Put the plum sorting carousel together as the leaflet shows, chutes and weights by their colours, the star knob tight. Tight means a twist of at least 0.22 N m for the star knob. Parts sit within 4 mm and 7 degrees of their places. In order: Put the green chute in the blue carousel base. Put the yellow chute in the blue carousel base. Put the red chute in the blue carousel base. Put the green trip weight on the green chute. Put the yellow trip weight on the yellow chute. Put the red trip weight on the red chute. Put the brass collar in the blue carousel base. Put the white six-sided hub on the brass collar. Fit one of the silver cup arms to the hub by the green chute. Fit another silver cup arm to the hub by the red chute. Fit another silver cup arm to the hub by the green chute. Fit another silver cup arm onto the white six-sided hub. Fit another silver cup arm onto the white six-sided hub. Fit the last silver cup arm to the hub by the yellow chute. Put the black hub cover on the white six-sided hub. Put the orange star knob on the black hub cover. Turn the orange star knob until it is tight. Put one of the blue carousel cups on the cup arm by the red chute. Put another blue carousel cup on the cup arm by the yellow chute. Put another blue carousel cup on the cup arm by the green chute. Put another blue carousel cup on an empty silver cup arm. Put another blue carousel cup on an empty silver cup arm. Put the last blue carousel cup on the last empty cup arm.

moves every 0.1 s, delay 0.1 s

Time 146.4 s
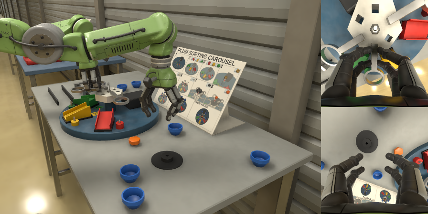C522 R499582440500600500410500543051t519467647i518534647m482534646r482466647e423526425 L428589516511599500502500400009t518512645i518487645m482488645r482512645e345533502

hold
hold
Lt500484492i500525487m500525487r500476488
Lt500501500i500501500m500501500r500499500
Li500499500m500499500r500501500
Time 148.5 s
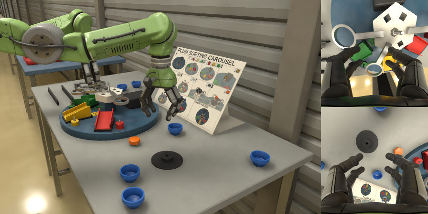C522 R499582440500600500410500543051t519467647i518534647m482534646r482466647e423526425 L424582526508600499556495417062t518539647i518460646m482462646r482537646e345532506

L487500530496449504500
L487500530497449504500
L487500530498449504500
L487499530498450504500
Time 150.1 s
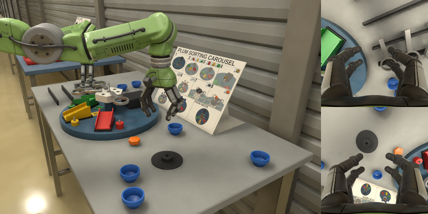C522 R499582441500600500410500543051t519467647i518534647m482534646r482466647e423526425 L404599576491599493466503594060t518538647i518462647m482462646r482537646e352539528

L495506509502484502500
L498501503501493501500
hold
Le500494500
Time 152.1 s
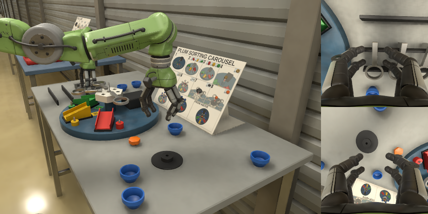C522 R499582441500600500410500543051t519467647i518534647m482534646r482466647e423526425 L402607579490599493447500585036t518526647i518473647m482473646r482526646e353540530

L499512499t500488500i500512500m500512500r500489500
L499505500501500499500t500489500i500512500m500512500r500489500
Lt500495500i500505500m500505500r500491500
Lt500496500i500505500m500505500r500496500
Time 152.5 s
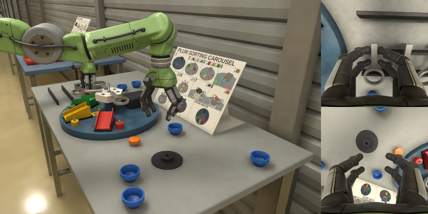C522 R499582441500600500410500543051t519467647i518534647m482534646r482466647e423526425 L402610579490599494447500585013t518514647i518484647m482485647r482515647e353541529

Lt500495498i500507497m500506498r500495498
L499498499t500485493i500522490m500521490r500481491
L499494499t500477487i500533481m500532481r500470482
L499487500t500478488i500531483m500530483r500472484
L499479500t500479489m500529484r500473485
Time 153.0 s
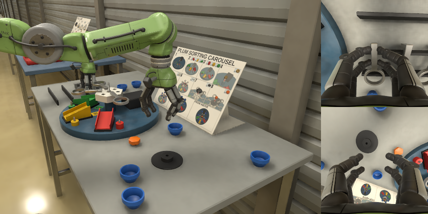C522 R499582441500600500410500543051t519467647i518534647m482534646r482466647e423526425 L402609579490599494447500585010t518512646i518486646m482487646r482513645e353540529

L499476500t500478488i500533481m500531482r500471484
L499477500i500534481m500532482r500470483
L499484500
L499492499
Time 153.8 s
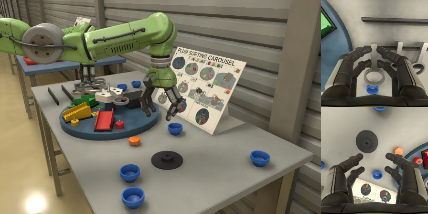C522 R499582441500600500410500543051t519467647i518534647m482534646r482466647e423526425 L402599579490599494447500585009t518511646i518486646m482487646r482513645e352539529

L512488489500503500500
L523478479500506500500
L531471470500508500500
L538464464500510499500
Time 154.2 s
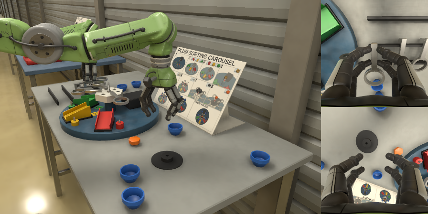C522 R499582441500600500410500543051t519467647i518534647m482534646r482466647e423526425 L409593573490599495452500588009t518511646i518486646m482487646r482513645e357536527

L539464460500511500500
L541468457499511500500
L542474455499511500500
L543484453499512500500
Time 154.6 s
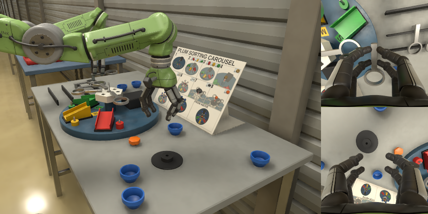C522 R499582440500600500410500543051t519467647i518534647m482534646r482466647e423526425 L426580557489599496466500594009t518511646i518486646m482487646r482513645e367529522

L543494450500512500500
L542499449500512499500
L542500448500513499500
L539501449499512499500
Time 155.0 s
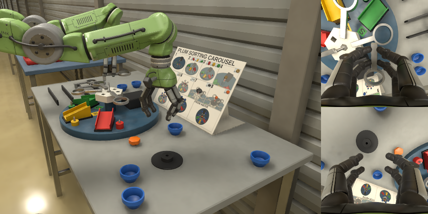C522 R499582441500600500410500543051t519467647i518534647m482534646r482466647e423526425 L445577536488599499483499599009t518511646i518486646m482487646r482513645e380524514

L534503453499511499500
L524504464499508499500
L514504478500505498500
L506503490
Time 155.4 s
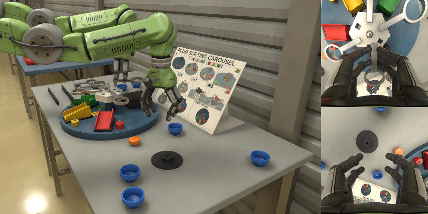C522 R500582440500600500410500543051t519467647i518534647m482534646r482466647e423526425 L458579519487599500497500600009t518511646i518486646m482487646r482513645e389518507

L501501498499501499500
hold
L498499501500500499500
L498499500
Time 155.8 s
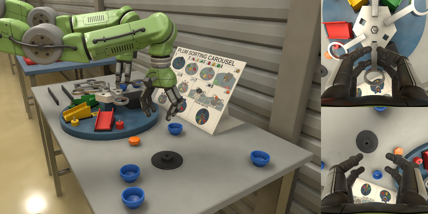C522 R499582441500600500410500543051t519467647i518534647m482534646r482466647e423526425 L459580517488599500499500600009t518511646i518486646m482487646r482513645e389518507

hold
hold
hold
hold
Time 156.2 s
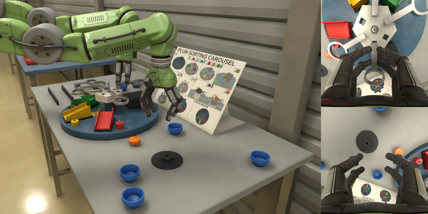C522 R499582440500600500410500543051t519467647i518534647m482534646r482466647e423526425 L459580517489599500499500600009t518511646i518486646m482487646r482513645e389518507

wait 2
L497498501
hold
L497499501
hold
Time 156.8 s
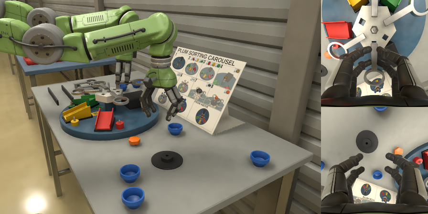C522 R499582440500600500410500543051t519467647i518534647m482534646r482466647e423526425 L459579517489599500499500600009t518511646i518486646m482487646r482513645e389518507

hold
L497502500500501500500
L497505500500502500500
L497509499499502500500
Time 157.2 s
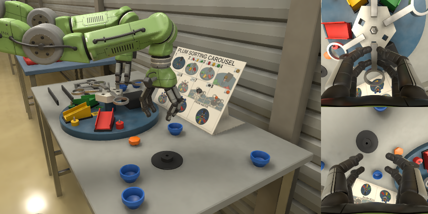C522 R499582440500600500410500543051t519467647i518534647m482534646r482466647e423526425 L458581517488599500500500600009t518511646i518486646m482487646r482513645e389519507

L498510500
L498511500
L498511500
L497511500
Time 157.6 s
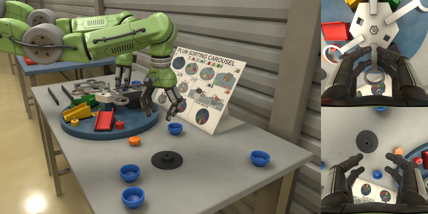C522 R499582440500600500410500543051t519467647i518534647m482534646r482466647e423526425 L459586517488599499501501600009t518511646i518486646m482487646r482513645e389520507

L497509501
L497506501
hold
L497500500
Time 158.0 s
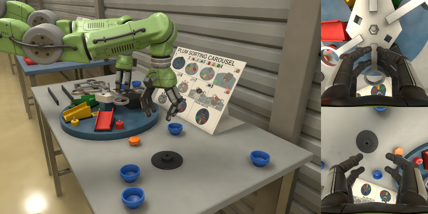C522 R499582440500600500410500543051t519467647i518534647m482534646r482466647e423526425 L458588517488599499501501600009t518511646i518486646m482487646r482513645e389520507

hold
Lt500483492i500526487m500525488r500477489
Lt500494498i500510497m500509497r500492497
L498499500t500501500i500499500m500499500r500501500
Lt500501500i500499500m500499500r500501500
Lt500501500i500498500m500498500r500501500
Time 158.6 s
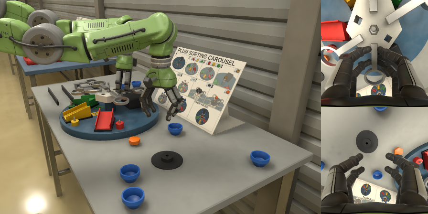C522 R499582440500600500410500543051t519467647i518534647m482534646r482466647e423526425 L459588517488599499501501600013t518514647i518484647m482485646r482515646e389520507

Lt500502500i500498500m500498500r500501500
Lt500507500i500495500m500495500r500505500
Lt500511500i500490500m500492500r500509500
Lt500512500i500490500
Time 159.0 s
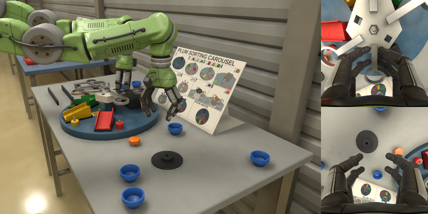C522 R499582440500600500410500543051t519467647i518534647m482534646r482466647e423526425 L458588517488599499501501600023t518519646i518480646m482481646r482519646e389520507

Lt500510500i500491500r500504501
Lt500507500i500493500m500497500r500503501
Lt500511499i500489499m500492500r500507500
L498497501t500515499i500483499m500487500r500512500
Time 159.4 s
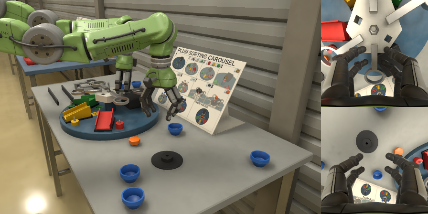C522 R499582440500600500410500543051t519467647i518534647m482534646r482466647e423526425 L458588517488599499501501600044t518531646i518470646m482475647r482525647e389520507

L498490502t500511500i500483499m500487500r500513500
L497483506500499500500t500503501i500495501r500509500
L492479519500497500500t500498501i500502501
L486478534500494500500t500497501i500505501
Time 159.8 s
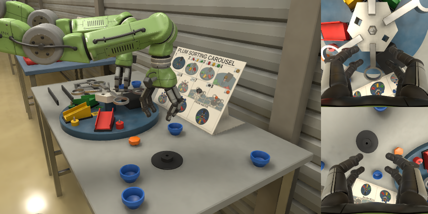C522 R499582440500600500410500543051t519467647i518534647m482534646r482466647e423526425 L458583521489599499499500600065t518540646i518458646m482462647r482537647e388520509

L476485547500492500500t500498500
L467492553500491500500i500502500
L460500554500490500500
L457504553501489501500
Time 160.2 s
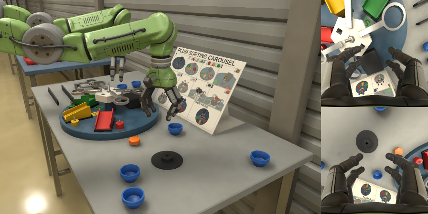C522 R499582441500600500410500543051t519467647i518534647m482534646r482466647e423526425 L446579541490599498486501599060t518538647i518462646m482462647r482538647e379524518

L455507551501489501500
L455506549500490501500
L453508549500490501500
L454511547500490501500
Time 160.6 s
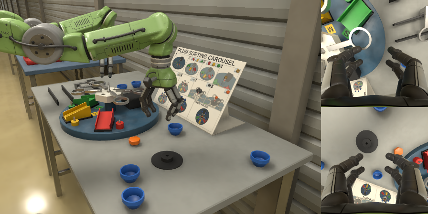C522 R499582440500600500410500543051t519467647i518534647m482534646r482466647e423526425 L428582561490599496472501596060t518538647i518462646m482462647r482538647e368530525

L453518545500490501500
L454522544501490500500
L455526542501491500500
L456525541501491501500
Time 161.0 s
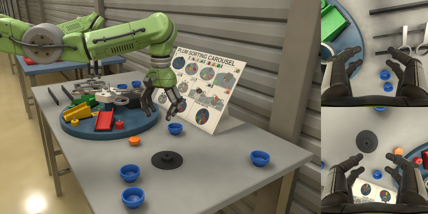C522 R499582441500600500410500543051t519467647i518534647m482534646r482466647e423526425 L409591580490599495459501591060t518538646i518462646m482462647r482538647e358535531

L457524539500491501500
L461522535501492500500
L471517526501494500500
L481510517501496500500
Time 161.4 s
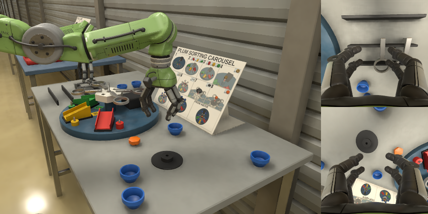C522 R499582441500600500410500543051t519467647i518534647m482534646r482466647e423526425 L394600594490599493448501586060t518538646i518462646m482462647r482538647e352537537

L491504507
hold
L499499499
hold
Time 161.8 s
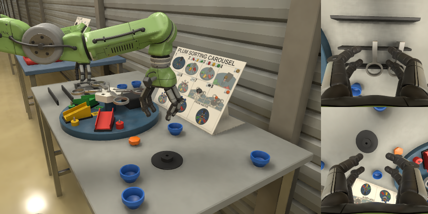C522 R499582441500600500410500543051t519467647i518534647m482534646r482466647e423526425 L392601596490599494447500585060t518538646i518462646m482462647r482538647e351537538

hold
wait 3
L500499498
hold
L500499499
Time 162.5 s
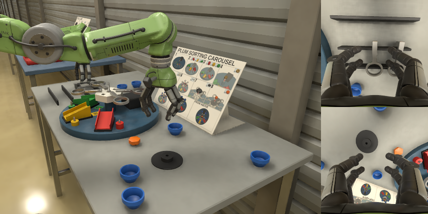C522 R499582441500600500410500543051t519467647i518534647m482534646r482466647e423526425 L392601596490599494447500585060t518538646i518462646m482462647r482538647e351537538

hold
hold
L499506500t500497500i500503500m500503500r500497500
L499513501500499500500t500492500i500508500m500508500r500492500
L499518501t500488500i500512500m500512500r500488500
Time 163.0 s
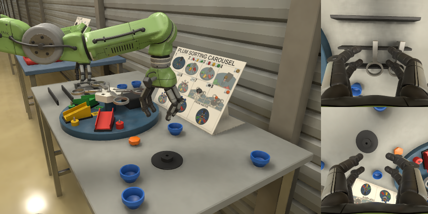C522 R499582441500600500410500543051t519467647i518534647m482534646r482466647e423526425 L392603596490599494447500585057t518536647i518463646m482463647r482537647e351537538

L498519500t500488500i500512500m500512500r500488500
L499515499t500488500i500512500m500512500r500488500
L499508499t500488500i500512500m500512500r500488500
L499502499t500488500i500512500m500512500r500488500
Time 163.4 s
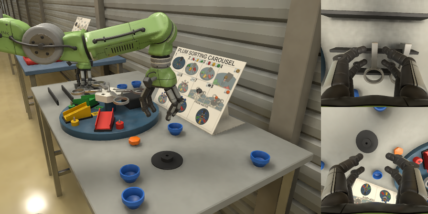C522 R499582441500600500410500543051t519467647i518534647m482534646r482466647e423526425 L392610596490599493446500584028t518521647i518477647m482477647r482523647e352538539

Lt500497499i500505499m500505499r500495499
L499499499t500486494i500521491m500521491r500479491
Lt500499500i500501500m500504500r500496500
L499495500t500490497i500513495m500513495r500487495
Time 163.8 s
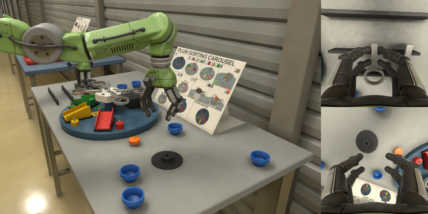C522 R499582441500600500410500543051t519467647i518534647m482534646r482466647e423526425 L392611596490599494446500584011t518513645i518486645m482486645r482514645e351538539

L499489500t500478489i500530484m500530484r500470483
L499481499t500468479i500544468m500544467r500456467
L499476499t500470481i500542471m500541471r500459471
L499477499t500472483i500540473m500540473r500461474
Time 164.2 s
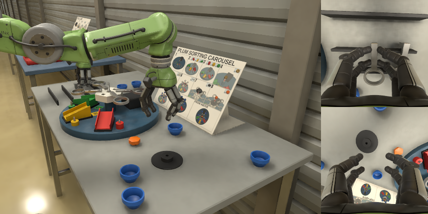C522 R499582441500600500410500543051t519467647i518534647m482534646r482466647e423526425 L392606596491599494446500584009t519511645i518486645m482487645r482512645e351538538

L499481499i500541473m500540473r500461474
L500489499t500472483i500541472m500541472r500460473
hold
hold
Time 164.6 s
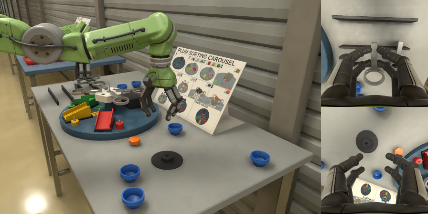C522 R499582441500600500410500543051t519467647i518534647m482534646r482466647e423526425 L392599596490599494446500584009t519511645i518486645m482487645r482512645e351537538

hold
L505495495500499500500
L514491488500497500500
L528484478500494500500
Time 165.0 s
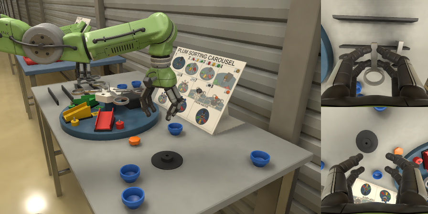C522 R499582441500600500410500543051t519467647i518534647m482534646r482466647e423526425 L393598595490599494446500584009t519511645i518486645m482487645r482512645e352536538

L539478469500492500500
L547473462500491500500
L548472458500490500500
L547471455500489499500
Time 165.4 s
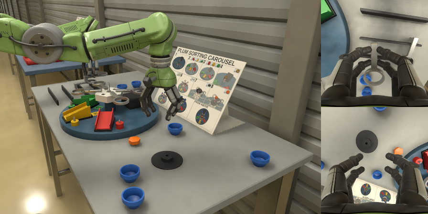C522 R499582441500600500410500543051t519467647i518534647m482534646r482466647e423526425 L410590582491599493436499577009t519511645i518486645m482487645r482512645e361533533

L544473453500489499500
L542476451499489500500
L541480449499489500500
L540489447499489500500
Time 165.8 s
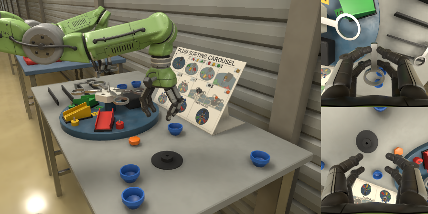C522 R499582441500600500410500543051t519467647i518534647m482534646r482466647e423526425 L429579563492599492425499566009t519511645i518486645m482487645r482512645e370529527

L539496445500489499500
L535502445500489499500
L531504447499490499500
L522504459499492499500
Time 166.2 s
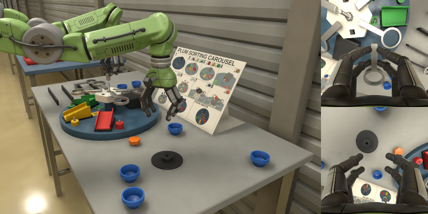C522 R499582441500600500410500543051t519467647i518534647m482534646r482466647e423526425 L445578540493599491415499553009t519511645i518486645m482487645r482512645e379528518

L513503474499495499500
L504502488
L500500497
hold
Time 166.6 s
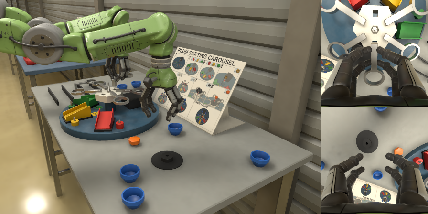C522 R499582440500600500410500543051t519467647i518534647m482534646r482466647e423526425 L451580530494599490412499548009t519511645i518486645m482487645r482512645e381528515

hold
Lr500461474
hold
hold
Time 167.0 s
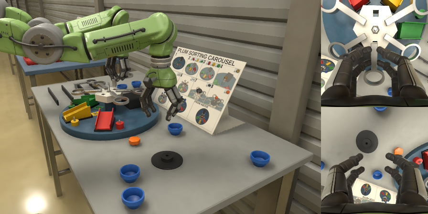C522 R499582440500600500410500543051t519467647i518534647m482534646r482466647e423526425 L451580530494599490412500548009t519511645i518486645m482487645r482512645e381528515

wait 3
L497499501
hold
hold
L498498501
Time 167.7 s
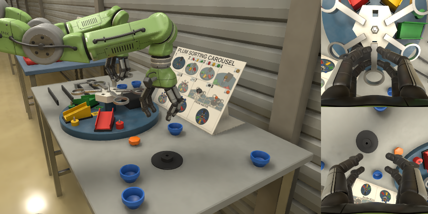C522 R499582440500600500410500543051t519467647i518534647m482534646r482466647e423526425 L451580531494599490412500548009t519511645i518486645m482487645r482512645e380528515

hold
hold
L498503500
L498508499
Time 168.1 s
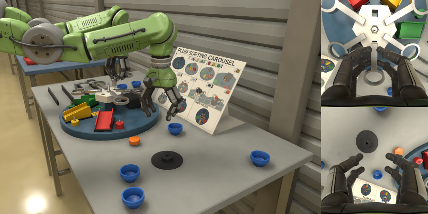C522 R499582440500600500410500543051t519467647i518534647m482534646r482466647e423526425 L451580531494599490412500548009t519511645i518486645m482487645r482512645e380528515

L498513499
L498515500
L498515500
L498514500
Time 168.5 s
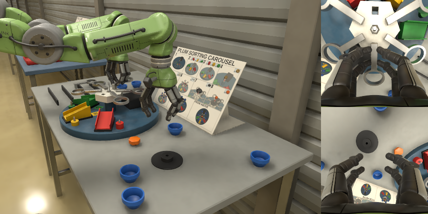C522 R499582440500600500410500543051t519467647i518534647m482534646r482466647e423526425 L451587531494599490412500548009t519511645i518486645m482487645r482512645e380530515

L498508500
hold
hold
Lt500478488i500533481m500533481r500469482
Lt500492496i500512495m500512495r500488495
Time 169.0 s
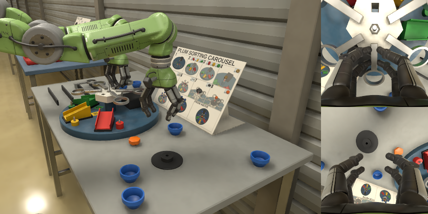C522 R499582440500600500410500543051t519467647i518534647m482534646r482466647e423526425 L451589531494599490412500548009t519511645i518486645m482487645r482512645e380530515

Lt500501500i500500501m500500501r500500501
Lt500501500i500499500m500499500r500501500
Lt500501500i500498500m500499500r500501500
Lt500501500i500498500m500498499r500501499
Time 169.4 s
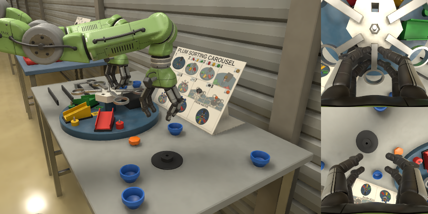C522 R499582440500600500410500543051t519467647i518534647m482534646r482466647e423526425 L451589531495599490412500548013t519514646i518485646m482485646r482515646e380530515

Lt500506500i500494500m500495499r500505499
Lt500510501i500490501m500491500r500509500
Lt500511501i500489501m500493501r500508501
Lm500498501r500503501
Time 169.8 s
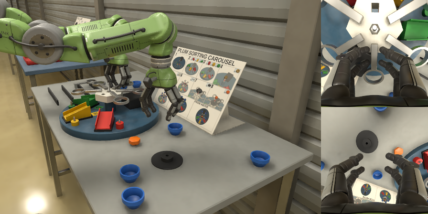C522 R499582440500600500410500543051t519467647i518534647m482534646r482466647e423526425 L451589530494599490412500548028t519522646i518478646m482478646r482522646e380530515

L498499500t500511501i500488501m500495501r500505501
Lt500516500i500483500m500490500r500510500
L498494502t500521499i500477500m500485500r500515500
L497487503i500480499
